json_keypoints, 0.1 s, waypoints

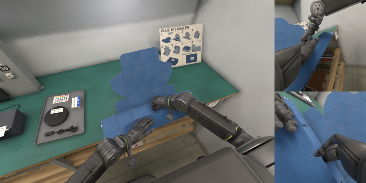R 434 -238 812, 11 10 -99, 85 50 15, 0, tips 11 51 96, 18 35 103, 4 34 99, -10 42 102, -23 43 92. L 299 -134 823, -8 -47 -88, -61 72 -33, 24, tips 47 -87 62, 22 -120 82, 3 -128 86, -15 -122 82, -34 -104 70. Base. Head -20 50. Camera 121 -27 1400, 60 -22 -77, -34 -94 0
{"right": {"points": [421.0, -250.3, 931.1, 425.8, -243.0, 811.0, 442.9, -233.0, 813.9], "thumb": [10.9, 50.8, 95.9], "index": [17.6, 35.3, 103.0], "middle": [4.0, 33.9, 99.1], "ring": [-10.3, 42.4, 101.7], "little": [-23.4, 43.4, 91.7]}, "left": {"points": [308.0, -77.4, 928.3, 285.1, -118.0, 815.5, 312.2, -149.9, 830.2], "thumb": [47.0, -87.3, 62.3], "index": [22.4, -120.3, 81.6], "middle": [3.3, -128.4, 85.9], "ring": [-15.2, -122.1, 81.8], "little": [-34.3, -104.4, 69.8]}, "base": [0.0, 0.0, 0.000], "head": [-0.348, 0.873]}

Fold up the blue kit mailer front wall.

{"right": {"points": [421.1, -248.4, 922.8, 424.9, -241.1, 802.7, 442.0, -231.1, 805.5], "thumb": [9.6, 37.6, 103.2], "index": [20.1, 42.7, 105.2], "middle": [1.6, 42.7, 103.8], "ring": [-10.2, 42.4, 101.7]}, "left": {"points": [293.5, -83.0, 930.5, 269.5, -123.8, 817.9, 297.2, -156.1, 832.7], "thumb": [46.9, -87.3, 62.1], "index": [22.3, -120.5, 80.8], "middle": [3.3, -128.5, 85.8], "ring": [-15.4, -122.2, 81.7], "little": [-35.3, -99.9, 74.8]}, "base": [0.1, 0.2, 0.001], "head": [-0.335, 0.859]}
